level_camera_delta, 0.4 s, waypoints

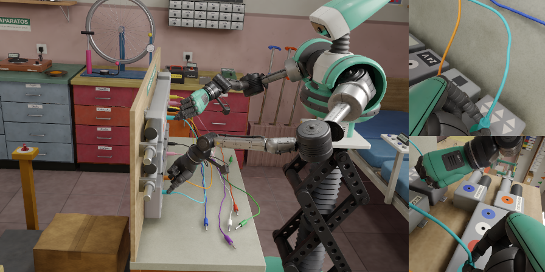R -71 466 1374, -88 46 -5, 5 0 -100, 0, tips 19 35 124, 17 54 124, 6 45 66, -10 41 59, -22 41 53. L -77 662 1184, -66 65 -38, 1 -50 -86, 1, tips 18 -36 124, 17 -58 125, 6 -45 62, -10 -43 56, -22 -41 51. Base. Camera 1590, 2 36 93, 100 -6 0

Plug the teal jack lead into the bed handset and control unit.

R493506504500501500501t499500500i500500500m500499501r500500500l501499500 L493502498500500500499t500497499i501503499m500500500r500500500l501500500 B501500500
